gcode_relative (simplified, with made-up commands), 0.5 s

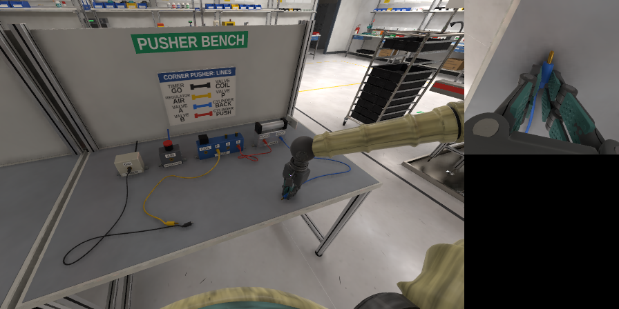R 532 -378 839, 1 0 -100, 93 38 1, 13. Base. Camera 133 -23 1426, 75 -20 -63, -25 -97 0

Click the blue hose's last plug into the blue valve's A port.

G91 G1 X5.3 Y4.2 Z24.1 A-0.3 B-1.2 C-1.7 S0.4
